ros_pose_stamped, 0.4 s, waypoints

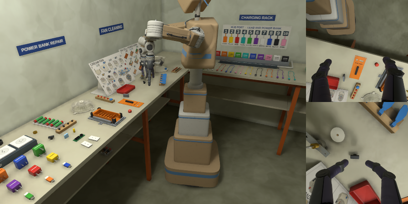R 457 -124 928, 0 0 -100, -63 78 0, 42, tips 0 -30 146, 0 29 146. L 315 279 1048, 1 0 -100, 0 100 0, 126, tips 0 75 146, 0 -74 147. Base. Camera 28 1648 1587, 18 -87 -46, -98 -18 -4
right_pose: {position: {x: 0.4567, y: -0.1240, z: 0.9281}, orientation: {x: 0.335, y: -0.942, z: 0.001, w: 0.001}}
right_gripper: {position: 0.0422}
right_thumb: {thumb_x: 0.0000, thumb_y: -0.0298, thumb_z: 0.1462}
right_index: {index_x: 0.0000, index_y: 0.0289, index_z: 0.1464}
left_pose: {position: {x: 0.3145, y: 0.2789, z: 1.0484}, orientation: {x: 0.000, y: 1.000, z: -0.002, w: 0.003}}
left_gripper: {position: 0.1261}
left_thumb: {thumb_x: 0.0000, thumb_y: 0.0746, thumb_z: 0.1460}
left_index: {index_x: 0.0000, index_y: -0.0740, index_z: 0.1466}
base: {forward: 0.0000, left: 0.0000, turn_left: 0.000}

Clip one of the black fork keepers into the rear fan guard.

right_pose: {position: {x: 0.4681, y: -0.1259, z: 0.8734}, orientation: {x: 0.331, y: -0.944, z: 0.001, w: 0.001}}
right_gripper: {position: 0.0430}
right_thumb: {thumb_x: 0.0000, thumb_y: -0.0305, thumb_z: 0.1456}
right_index: {index_x: 0.0000, index_y: 0.0293, index_z: 0.1465}
